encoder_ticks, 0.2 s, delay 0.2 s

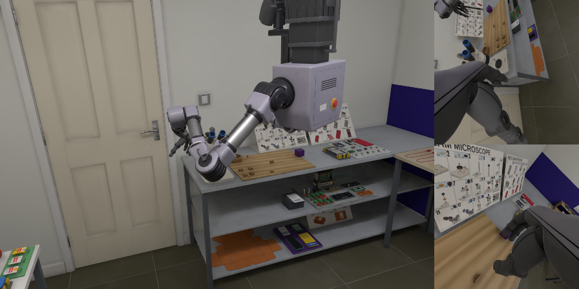R joints 36 11 69 -29 -106 87, 550 -468 1040, 0 0 -100, -19 -98 0, 47, tips 15 16 124, 23 78 125, 5 78 126, -11 40 66, -27 38 59. L joints 8 49 127 68 -90 -59, 451 359 1114, 34 25 -90, -12 97 23, 96, tips 15 12 123, 26 -106 124, 5 -106 125, -16 -106 122, -40 -102 103. Torso joints 663. Base. Camera -694 1195 1639, 69 -65 -33, -70 -72 -5
2454,2171,2829,1713,848,3032,47,15,16,124,23,78,125,5,78,126,-11,40,66,-27,38,59,2140,2606,3491,2822,1021,1379,96,15,12,123,26,-106,124,5,-106,125,-16,-106,122,-40,-102,103,663,0,0,2048

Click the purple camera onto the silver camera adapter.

2317,2260,2946,1833,982,2881,66,15,6,124,24,87,125,5,87,126,-12,40,66,-27,38,59,2138,2606,3492,2822,1022,1379,96,15,12,123,25,-106,124,5,-106,125,-17,-106,122,-40,-103,103,663,0,0,2048
